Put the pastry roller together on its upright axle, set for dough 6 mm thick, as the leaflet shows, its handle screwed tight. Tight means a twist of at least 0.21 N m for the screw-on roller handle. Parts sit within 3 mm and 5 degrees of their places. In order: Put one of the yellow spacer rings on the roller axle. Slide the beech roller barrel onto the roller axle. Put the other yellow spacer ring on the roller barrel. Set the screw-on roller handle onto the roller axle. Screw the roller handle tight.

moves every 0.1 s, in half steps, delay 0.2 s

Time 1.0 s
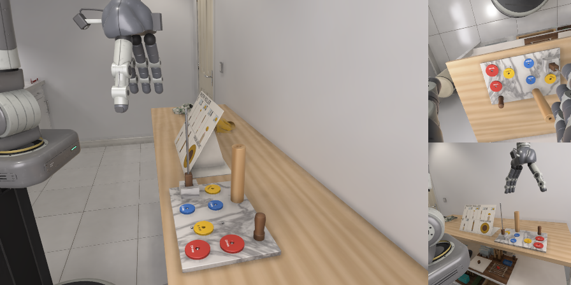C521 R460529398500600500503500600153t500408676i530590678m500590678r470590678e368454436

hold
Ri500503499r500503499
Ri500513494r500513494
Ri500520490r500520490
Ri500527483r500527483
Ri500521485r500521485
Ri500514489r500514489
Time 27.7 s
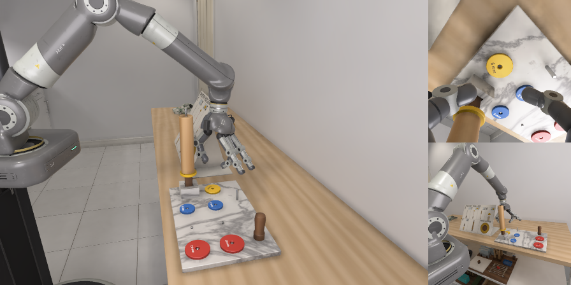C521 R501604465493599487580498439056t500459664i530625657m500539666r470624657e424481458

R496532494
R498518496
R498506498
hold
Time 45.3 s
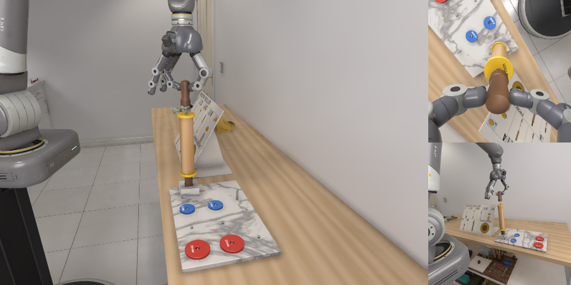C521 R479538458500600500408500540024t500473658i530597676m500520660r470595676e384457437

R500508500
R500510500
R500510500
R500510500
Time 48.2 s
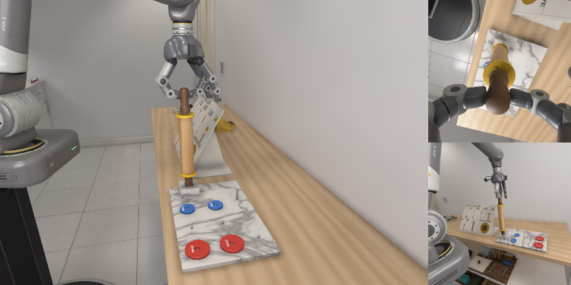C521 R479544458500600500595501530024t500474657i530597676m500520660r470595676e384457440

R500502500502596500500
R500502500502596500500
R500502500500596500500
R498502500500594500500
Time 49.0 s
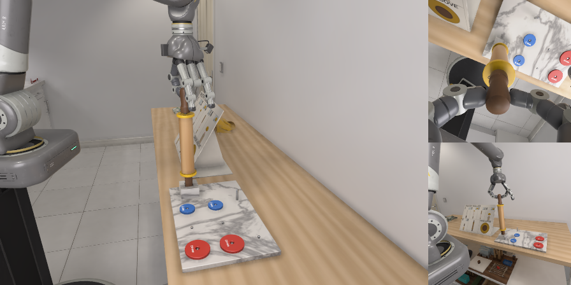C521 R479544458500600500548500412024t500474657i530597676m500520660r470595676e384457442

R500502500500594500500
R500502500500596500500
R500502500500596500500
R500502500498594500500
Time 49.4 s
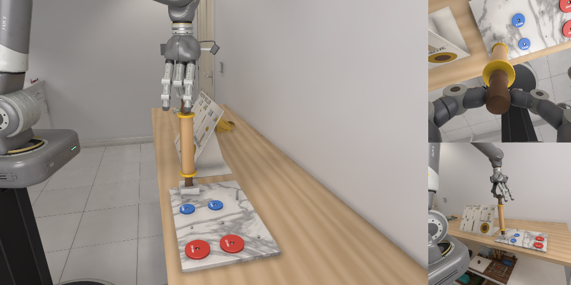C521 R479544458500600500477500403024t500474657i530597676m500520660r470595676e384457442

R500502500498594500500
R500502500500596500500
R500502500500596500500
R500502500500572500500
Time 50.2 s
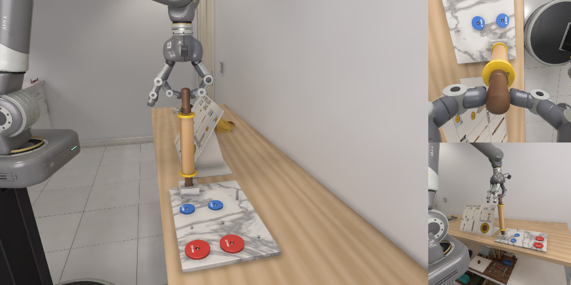C521 R479544458500600500400500492024t500474657i530597676m500520660r470595676e383457444

R500502500500490500500t500501500m500496499
R500502500500484500500t500499500i500501500m500501500
R500502500500470502500t500498500i500501500m500502500
R500502500500442502500t500497500m500503500
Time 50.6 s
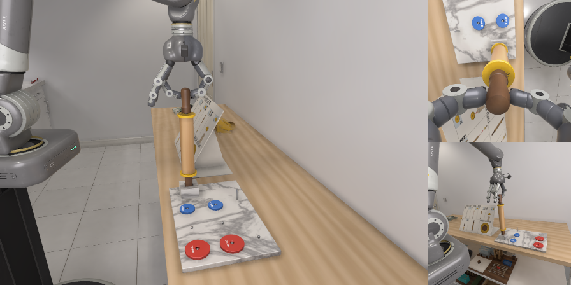C521 R479544458500600500401500490024t500473657i530596676m500520660r470595676e383457444

R500500500500416500500t500496501m500504500
R500498500500406498500t500497500
R500498500500404500500t500499500i500503498m500504500r500504498
R500500500500404500500t500501500i500514491r500515492
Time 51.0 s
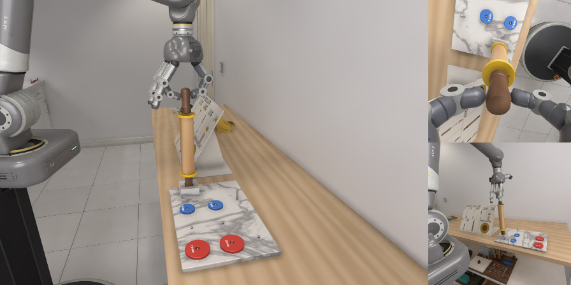C521 R479544458500600500413500450031t500470658i530597676m500524660r470595676e384457443

R500500500500406500500i500520487r500520488
R500498498500406500500i500518488r500519488
R500498500500404500500i500514490r500515489
R500500500500406500500i500509493
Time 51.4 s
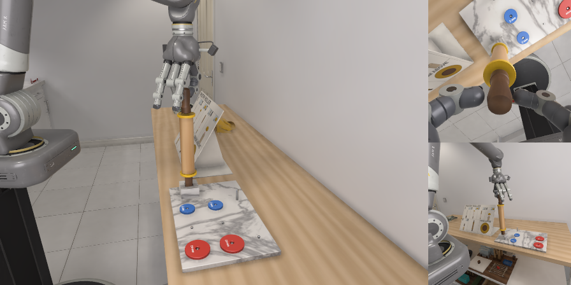C521 R479544458500600500469500405035t500470658i530609669m500527660r470608669e383457443

R500498500500406500500r500506495
R500498500500404500500e504500488
R500500500500406502500r500502498
R500500498500406502500i500501499
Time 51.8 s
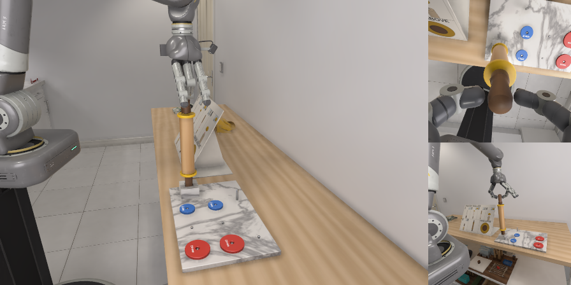C521 R480544458500600500549499413035t500470658i530623658m500528660r470623658e384457441

R500498500500404500500
R500498500500404500500r500501500
R500500500500406500500
R500500500500406500500
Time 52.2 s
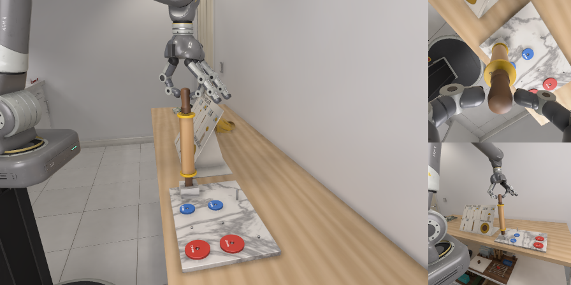C521 R480544458500600500592500460035t500470658i530624657m500528660r470624657e384457440

R500498500500406500500
R500498500500406500500
R500500500500406502500
R500500498500406502500
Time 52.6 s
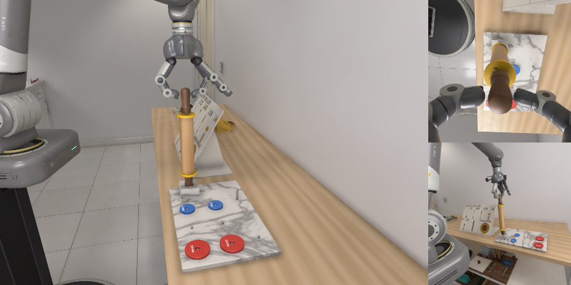C521 R480543458500600500595500532035t500470658i530625657m500528660r470625657e384457440

R500500498500406500500
R500498500500406500500
R500498500500406500500
R502500500500406500500
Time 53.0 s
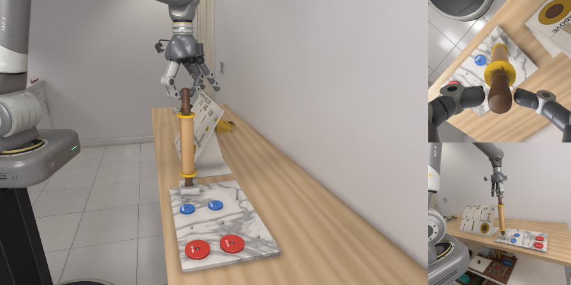C521 R480543458500600500549500587035t500470658i530625657m500528660r470625657e384457439

R502500498500406500500
R500498500500404500500
R500498500500404500500
R500500502500406500500
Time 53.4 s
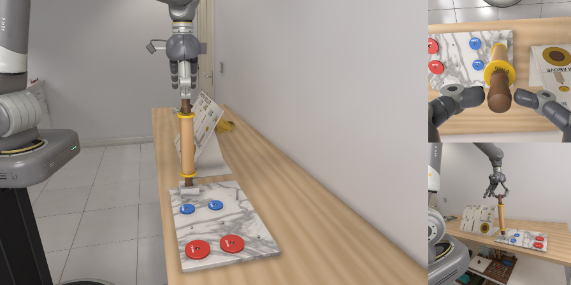C521 R480543458500600500478500598035t500470658i530625657m500528660r470625657e385457438

R500500500500406500500
R500500500500418500500
R500498500500454500500
hold
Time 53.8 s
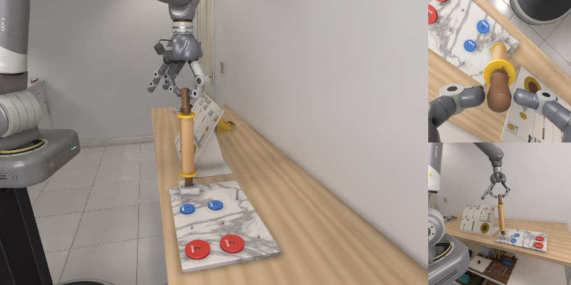C521 R480543458500600500418500557035t500470658i530625657m500528660r470625657e385457437

R500500500
hold
Rt500505500m500495500
hold
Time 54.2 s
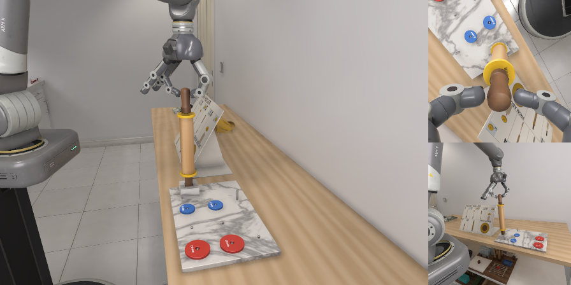C521 R480543458500600500408500540035t500470658i530625657m500528660r470625657e385457437

Rm500495500
Rt500498500m500498500
Rt500500499i500499501m500497498r500499501
Rt500502498i500493506m500494497r500496503
Rt500505498m500492496r500492507
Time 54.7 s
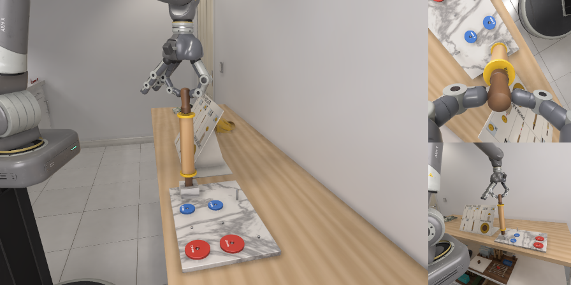C521 R480543458500600500408500540028t500473658i530625657m500524661r470625657e385457437

Ri500492506r500493506
R500498500500512500500t500506498i500492506m500492497r500492506
R500500500500548500500i500492506r500492506
R500500500500580500500i500492505r500492505
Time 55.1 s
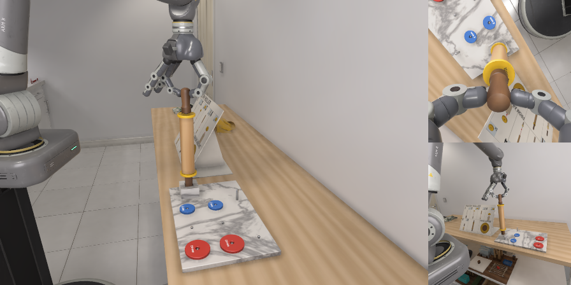C521 R480543458500600500409500541026t500473657i530616664m500522659r470618663e385457437

R500500498500592500500i500492505r500492505
R500500500500594500500i500492505r500492505
R500500500500596500500i500492505m500491497r500492505
R500500500500596500500i500492504
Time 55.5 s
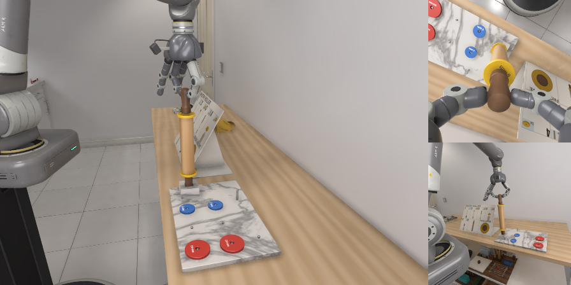C521 R480543458500600500448500585025t500474657i530607670m500522660r470607670e385457438

R500500498500594500500
R500500500500594500500
R500500498500594500500i500496501
R500500500500594500500
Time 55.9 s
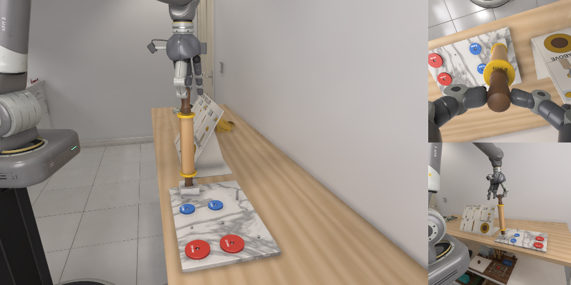C521 R480543458500600500518500598025t500474657i530598675m500522660r470601674e384457439

R498500500500594500500
R498500500500596500500
R500500500500596500500
R500500500500594500500
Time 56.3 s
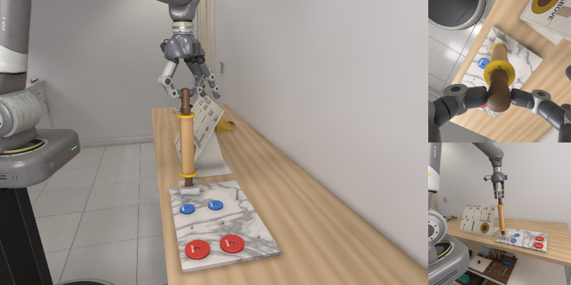C521 R480543458500600500579500561025t500474657i530594676m500522660r470600674e384457440

R500500500500594500500
R500500500500594500500
R500500500500594500500
R500500500500594500500
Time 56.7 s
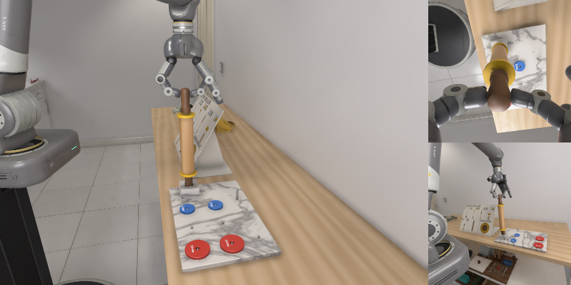C521 R480543458500600500599500483025t500474657i530594676m500522660r470600674e384457441

R498500500500594500500
R500500500500594500500
R500500500500594498500
R500500500500596498500
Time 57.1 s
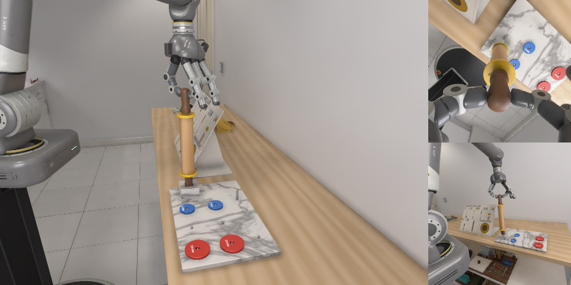C521 R480543458500600500569500428025t500474657i530594676m500522660r470600674e384457441

R498500500500596500500
R500500500500594500500
R500500500500594500500
R500500500500594500500
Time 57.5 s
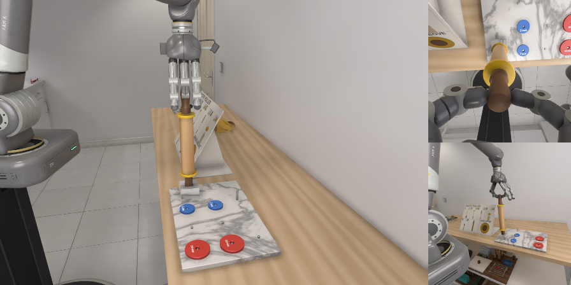C521 R480543458500600500503500400025t500474657i530594676m500522660r470600674e384457442

R500500500500594500500
R500500500500594500500
R500500500500592500500
R500500500500562500500
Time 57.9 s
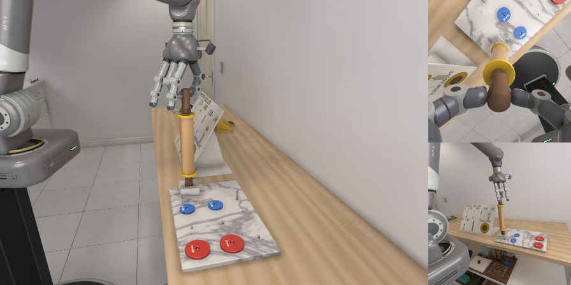C521 R480543458500600500435500424025t500474657i530594676m500522660r470600674e384457443

R500500500500524500500
hold
hold
R500500500500496500500t500503499m500495498
